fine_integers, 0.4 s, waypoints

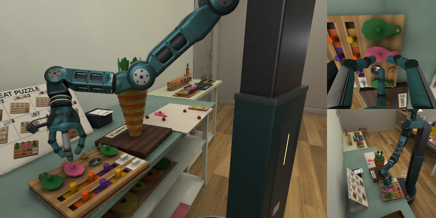R 303 457 858, 1 1 -100, 95 -30 0, 31, tips 0 -24 152, 21 12 153, -20 12 153. Base. Camera -342 603 1185, 72 -62 -30, -66 -75 -3
30307,45707,85849,-25331,-18563,-150,3118,0,-2403,15239,2077,1199,15259,-2048,1183,15263,0,0,0

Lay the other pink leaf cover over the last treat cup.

32770,48303,86417,-19077,-24761,-2616,3157,0,-2417,15238,2130,1168,15257,-2070,1191,15260,21,-1,12
